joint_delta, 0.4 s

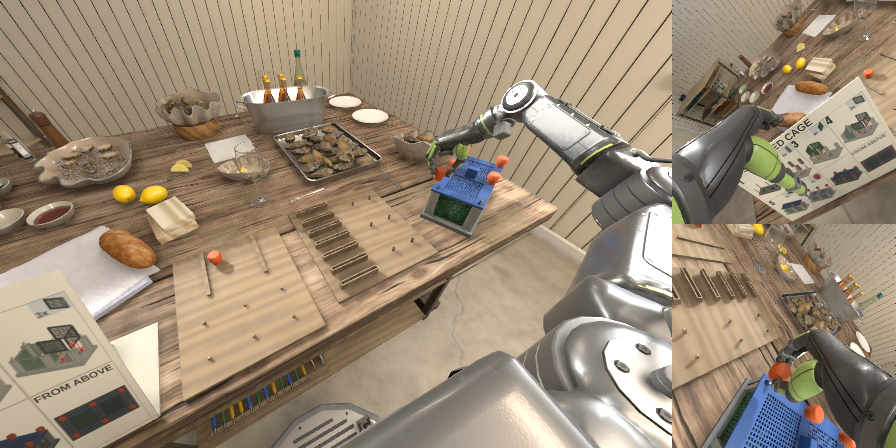R joints 87 76 -77 62 113 -72 -51, 496 -542 177, 2 0 -100, 83 56 2, 23, tips 15 27 124, 24 65 125, 7 66 125, -10 43 56, -22 42 51. L joints 113 93 -72 118 -87 93 -154, 353 412 324, 1 -1 -100, -100 0 -1, 96, tips 15 12 123, 21 -106 124, 4 -106 125, -13 -107 122, -28 -104 102. Torso joints 335. Base. Camera 94 -35 546, 64 -30 -71, -42 -91 0

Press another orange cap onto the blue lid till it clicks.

R503490485458512498465485t504533486i497481493m498483493r501499501l500500500 L501499501499500502500500 T499 B500500500
